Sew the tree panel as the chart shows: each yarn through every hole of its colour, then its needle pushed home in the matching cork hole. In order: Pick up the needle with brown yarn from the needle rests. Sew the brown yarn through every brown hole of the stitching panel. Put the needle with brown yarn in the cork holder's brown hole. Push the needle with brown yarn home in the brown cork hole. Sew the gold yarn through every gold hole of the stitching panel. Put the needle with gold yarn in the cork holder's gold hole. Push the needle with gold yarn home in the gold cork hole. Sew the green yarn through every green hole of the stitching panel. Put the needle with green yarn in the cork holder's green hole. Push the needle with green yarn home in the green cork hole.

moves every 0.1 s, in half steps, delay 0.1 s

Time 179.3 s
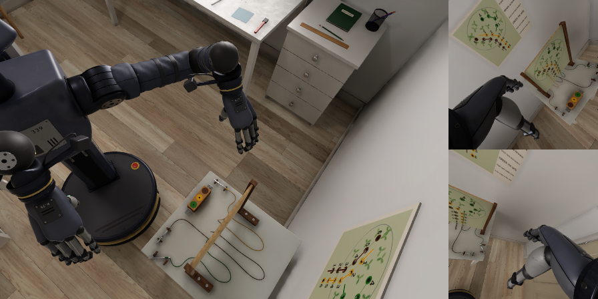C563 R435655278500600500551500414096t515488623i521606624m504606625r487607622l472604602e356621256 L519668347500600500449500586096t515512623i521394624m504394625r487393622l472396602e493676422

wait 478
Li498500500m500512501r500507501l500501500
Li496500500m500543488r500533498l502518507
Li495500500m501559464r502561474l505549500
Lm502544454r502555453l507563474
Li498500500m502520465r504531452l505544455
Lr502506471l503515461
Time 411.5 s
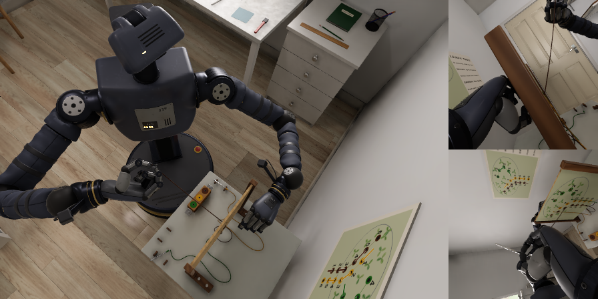C563 R470648313560458568579548461000t517537607i519551609m506544565r490542558l478541553e357702305 L529709290443564449540576551008t518469606i518436608m507456574r490460566l479461560e579727397

hold
hold
hold
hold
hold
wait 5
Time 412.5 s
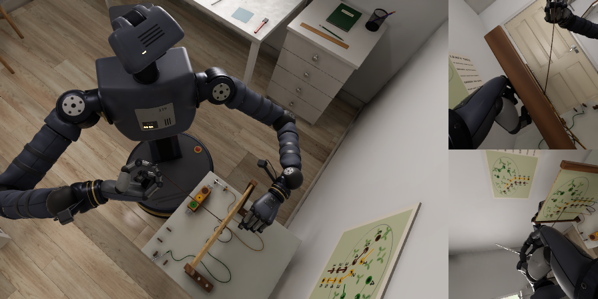C563 R470648313560458568579548461000t517537607i519551609m506544565r490542558l478541553e357702305 L529709290443564449540576551008t518469606i518436608m507456574r490460566l479461560e579727397

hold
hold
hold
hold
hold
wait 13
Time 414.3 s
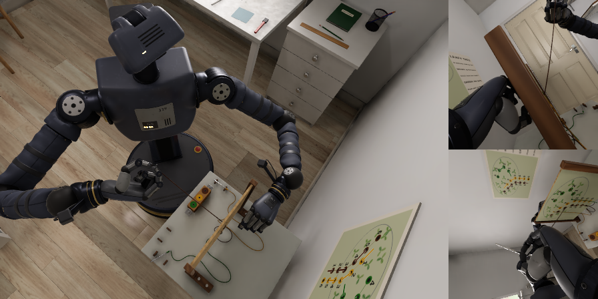C563 R470648313560458568579548461000t517537607i519551609m506544565r490542558l478541553e357702305 L529709290443564449540576551008t518469606i518436608m507456574r490460566l479461560e579727397

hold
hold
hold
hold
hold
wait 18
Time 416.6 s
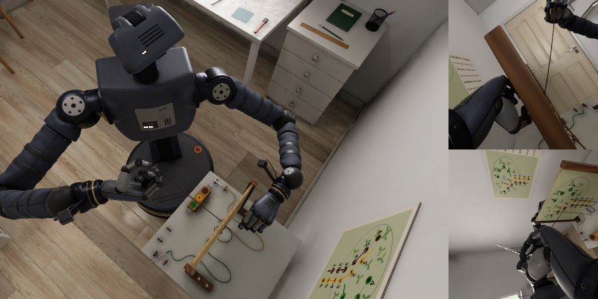C563 R470648313560458568579548461000t517537607i519551609m506544565r490542558l478541553e357702305 L529709290443564449540576551008t518469606i518436608m507456574r490460566l479461560e579727397

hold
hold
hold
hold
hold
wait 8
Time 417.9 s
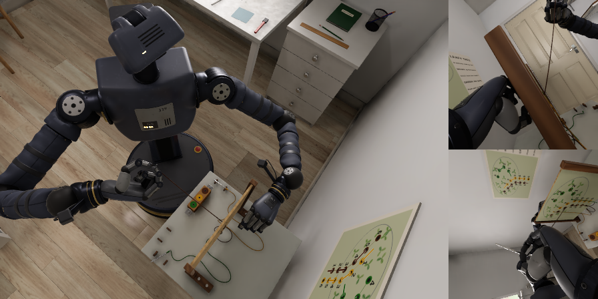C563 R470648313560458568579548461000t517537607i519551609m506544565r490542558l478541553e357702305 L529709290443564449540576551008t518469606i518436608m507456574r490460566l479461560e579727397

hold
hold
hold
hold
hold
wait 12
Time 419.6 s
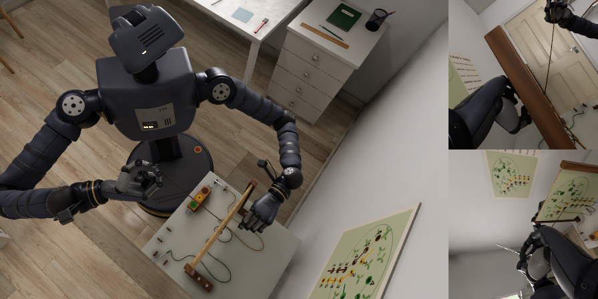C563 R470648313560458568579548461000t517537607i519551609m506544565r490542558l478541553e357702305 L529709290443564449540576551008t518469606i518436608m507456574r490460566l479461560e579727397

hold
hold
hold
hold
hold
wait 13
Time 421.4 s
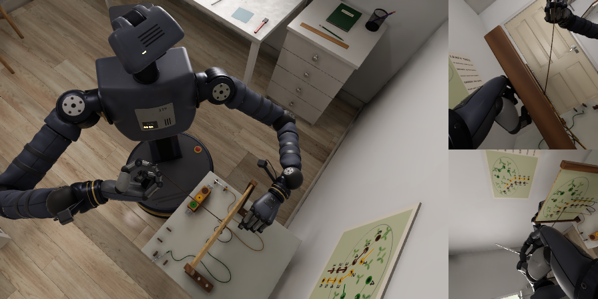C563 R470648313560458568579548461000t517537607i519551609m506544565r490542558l478541553e357702305 L529709290443564449540576551008t518469606i518436608m507456574r490460566l479461560e579727397

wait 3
R478472509
R457444518e473466511
R447432525e465458516
R447434525
R453438520
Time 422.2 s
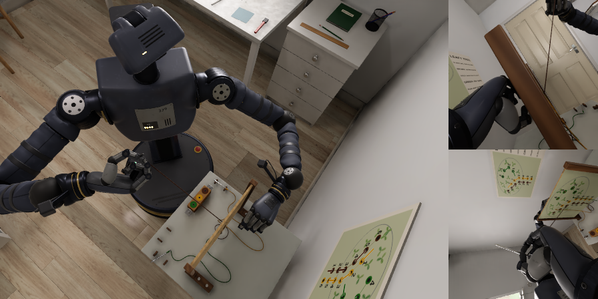C563 R463639316560458568578548460000t517537607i519551609m506544565r490542558l478541553e352696307 L529709290443564449540576551008t518469606i518436608m507456574r490460566l479461560e579727397

R459444518
R463452516
R467458514
R469460514
R471462512
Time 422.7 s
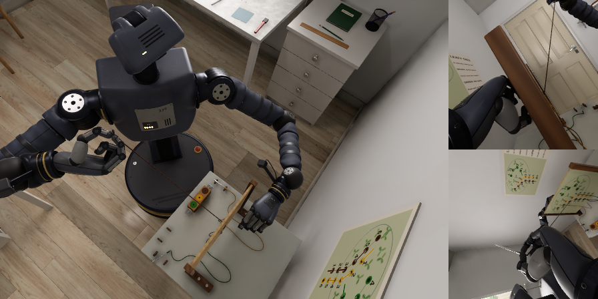C563 R452624321560458568578548460000t517537607i519551609m506544565r490542558l478541553e347689310 L529709290443564449540576551008t518469606i518436608m507456574r490460566l479461560e580727397

R471462512
R473466511
R477470511
R480474509
R482476507
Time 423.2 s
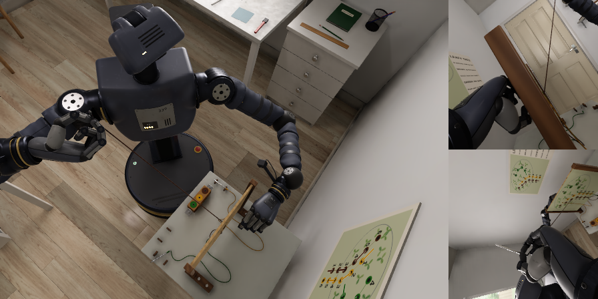C563 R445615324560458568578548461000t517537607i519551609m506544565r490542558l478541553e345685312 L529709290443564449540576551008t518469606i518436608m507456574r490460566l479461560e580727397

R482478507
R482476509
R482476509
R482476509
R482476507
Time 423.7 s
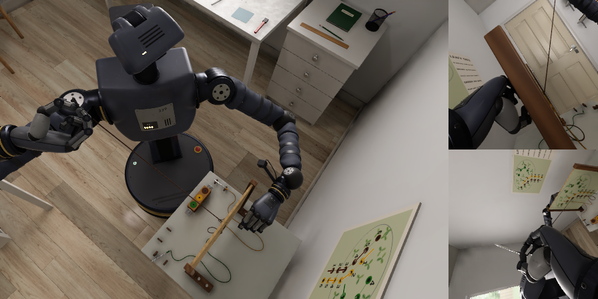C563 R440609326560458568578548461000t517537607i519551609m506544565r490542558l478541553e344682312 L529709290443564449540576551008t518469606i518436608m507456574r490460566l479461560e580727397

R482476507
R482480507e492486508
R488488505e494492506
Re496496504
hold
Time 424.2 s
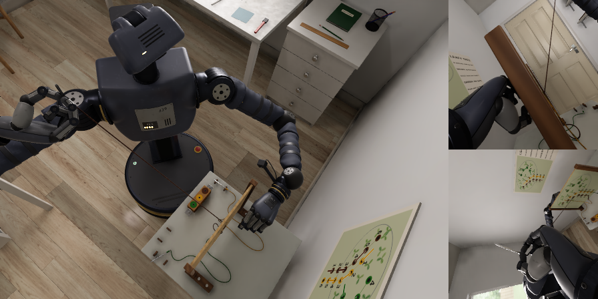C563 R436604328560458568578548460000t517537607i519551609m506544565r490542558l478541553e343679314 L529709290443564449540576551008t518469606i518436608m507456574r490460566l479461560e579727397

R502498500
hold
hold
hold
hold
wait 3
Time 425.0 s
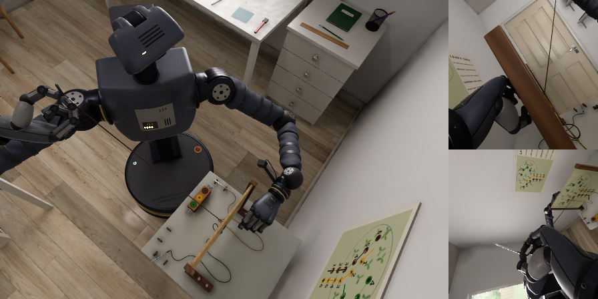C563 R436603328560458568579548461000t517537607i519551609m506544565r490542558l478541553e343679314 L529709290443564449540576551008t518469606i518436608m507456574r490460566l479461560e579727397

hold
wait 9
R504504500500502502500
R526526499509504518500
R552552497518508535500
R564568497520512543500
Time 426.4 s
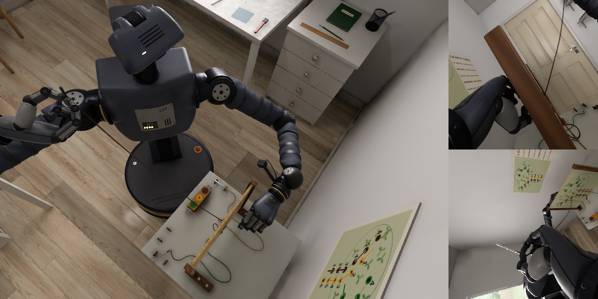C563 R438606328563460567575553461000t517537607i519551609m506544565r490542558l478541553e343678314 L529709290443564449540576551008t518469606i518436608m507456574r490460566l479461560e579727397

R568574496520512545500
R566580495520512545500
R564584495520512543500
R562586493518512541500
R562588495516512539500
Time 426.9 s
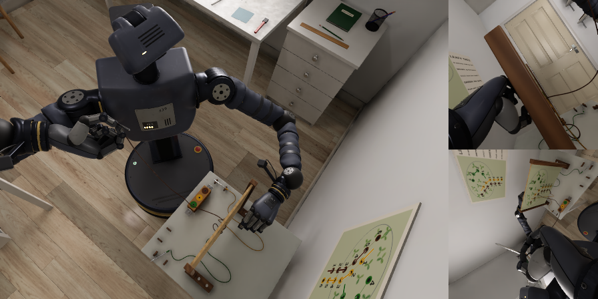C563 R457627326582478553544584468000t517537607i519551609m506544565r490542558l478541553e347671311 L529709290443564449540576551008t518469606i518436608m507456574r490460566l479461560e580727397

R560590493516512537500
R556590493516510535500e535478480
R554592493514510531500
R554594495512510529500
R554594493511510527500
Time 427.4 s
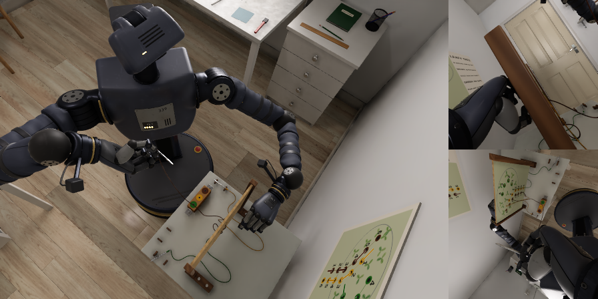C563 R473652324590499543511597478000t517537607i519551609m506544565r490542558l478541553e357666305 L529709290443564449540576551008t518469606i518436608m507456574r490460566l479461560e580727397

R552594491511510525500
R552596491511510523500
R552596491509510520500e551500477
R552594491507508516500
R552594491507508514500
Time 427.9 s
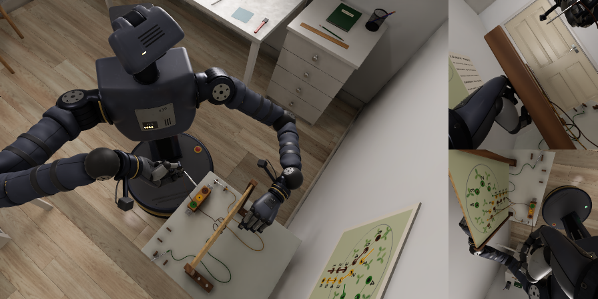C563 R487679321592516536487599489000t517537607i519551609m506544565r490542558l478541553e370666298 L529709290443564449540576551008t518469606i518436608m507456574r490460566l479461560e580727397

R556594491507508512500
R557592489504508508500
R557578485502508504500
R553560481502506500500
R541534474e534512492
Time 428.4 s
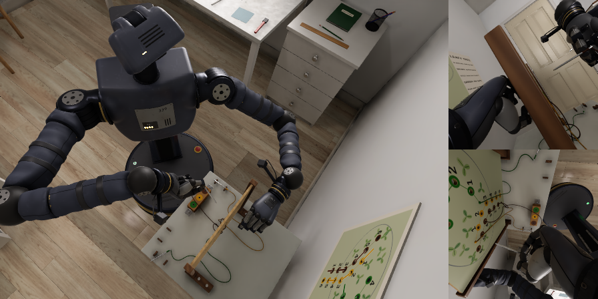C563 R502703318592523531478597495000t517537607i519551609m506544565r490542558l478541553e386672293 L529709290443564449540576551008t518469606i518436608m507456574r490460566l479461560e580727397

R528514470
R515502481t501504498i501494495
R504498494
hold
hold
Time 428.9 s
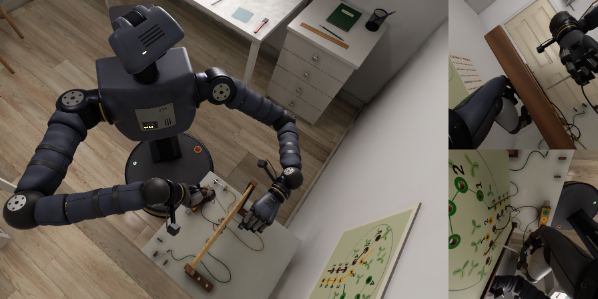C563 R509708313593522530478598495000t518537607i519551608m506544565r490542558l478541553e392674291 L529709290443564449540576551008t518469606i518436608m507456574r490460566l479461560e579727397

R500500500
hold
hold
hold
hold
